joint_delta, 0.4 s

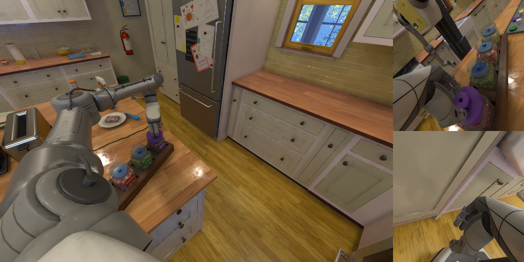R joints 0 17 -75 23 -129 44 4, -20 -318 472, 0 0 -100, -93 -37 0, 30, tips 15 28 134, 25 74 135, 6 74 135, -11 74 131. L joints 41 77 -40 73 116 -107 -121, 497 582 1082, 0 0 -100, 61 79 0, 32, tips 15 -27 134, 25 -77 135, 6 -72 135, -11 -47 60. Torso joints 892. Base. Head 35 40. Camera 124 51 1600, 62 44 -65, 57 -82 0

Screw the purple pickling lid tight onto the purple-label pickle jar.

R500501499502499501502499t500500500i500500500 L517503473499503494484503t500501500i500498500m500497500r500500500 B500500500
